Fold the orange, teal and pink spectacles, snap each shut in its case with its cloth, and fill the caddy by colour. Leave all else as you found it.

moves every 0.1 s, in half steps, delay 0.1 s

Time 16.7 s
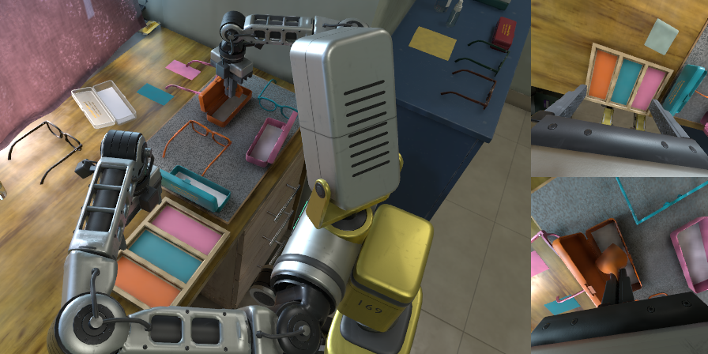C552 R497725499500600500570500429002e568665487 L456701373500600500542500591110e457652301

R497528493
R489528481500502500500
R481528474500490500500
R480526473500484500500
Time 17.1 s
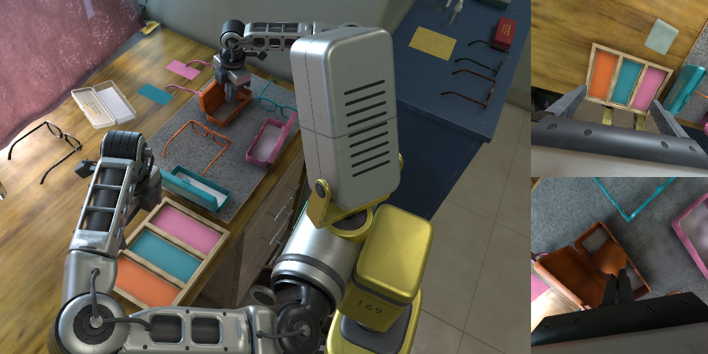C552 R496731497500600500562500422002e566667487 L456701373500600500542500591110e457652301

R481520471500478500500
R482516472500474500500
R485514476500474500500
R489510484499480502528
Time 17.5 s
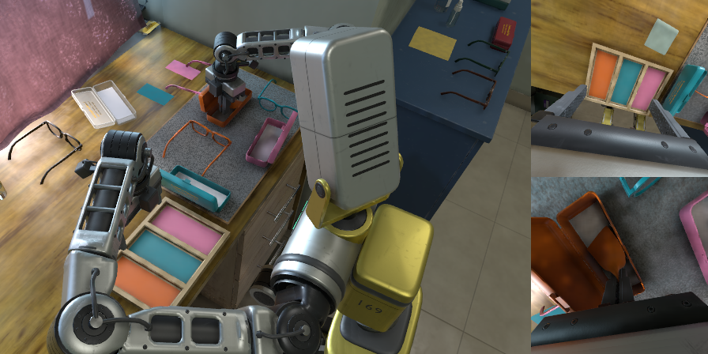C552 R492736491500600500575500433002e562668487 L456701373500600500542500591110e457652301

R494506491499490502500
hold
hold
R500498500
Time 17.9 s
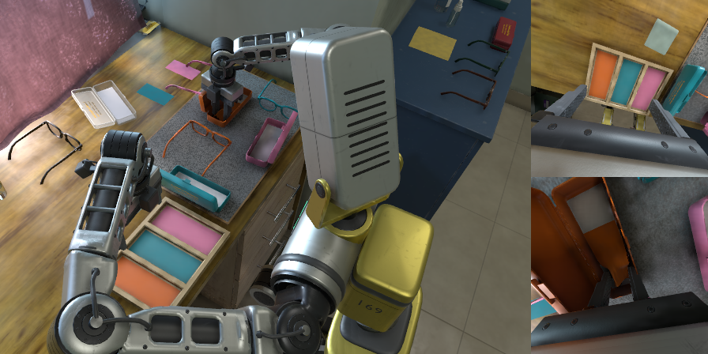C552 R490737489500600500579500439030e561668487 L456701373500600500542500591110e457652301

hold
hold
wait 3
R500484500 L488494497504500498460
R500462500 L471486493510502495460
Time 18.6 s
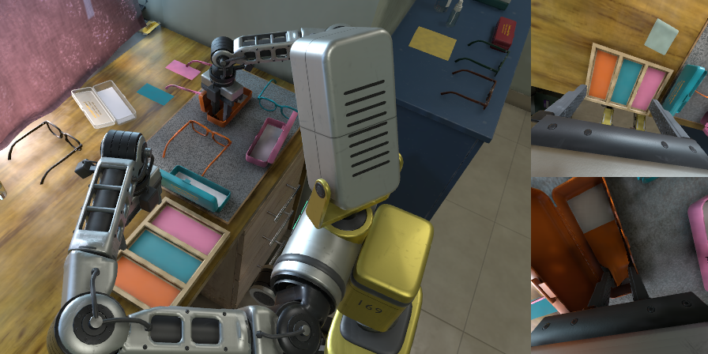C552 R491736489500600500579500438030e562668487 L456701373500600500542500591110e457652301

R500430500 L448474488518504490460e503512466
R499406502501498498500e501464491 L432466484525506487460e503516459
R496402507502496494500 L419458481529506485460
R486414517504492491486 L416456479530506483465
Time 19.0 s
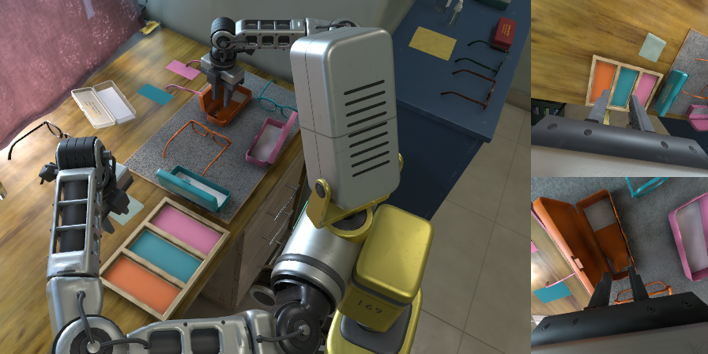C552 R490718490501600501580500440030e561661485 L442693370510598518544480587025e457656293

R468444542509482479500 L419458481529506485500
R453468562514472467500 L426462481525506487500
R449496565514470464500 L444472488520504491500
R455516559512472467500 L467484493513504494500
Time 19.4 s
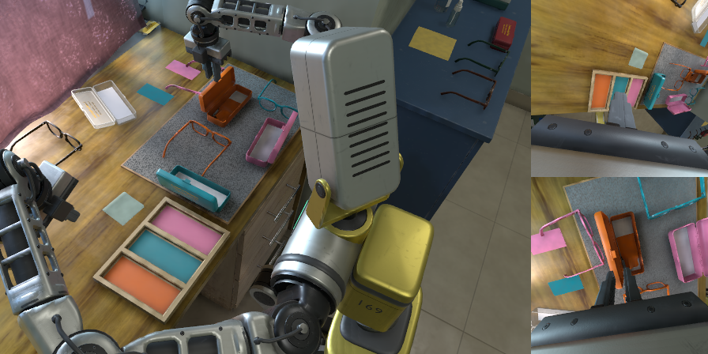C552 R483709499517598509587489451016e547657481 L427686366519592534545461581000e457659292

R462526552511476472500 L481488497507502497500
R474532536509484482500
R486536517505492492500 L496498500
R497524508 L500500500500500500500
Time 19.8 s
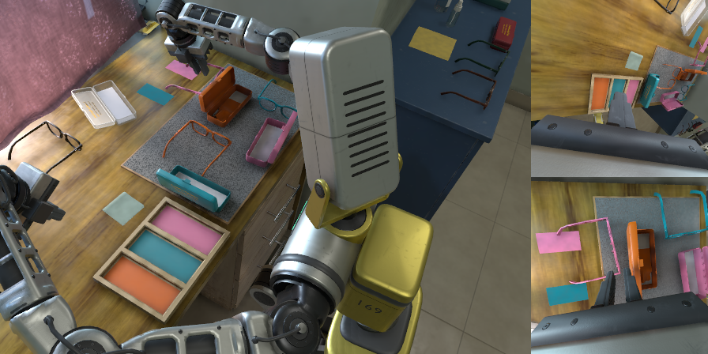C552 R476714508532593518590477463016e526663470 L424684366522590538545456578000e456659294

R501510503 L500500500
hold
R499500502
hold
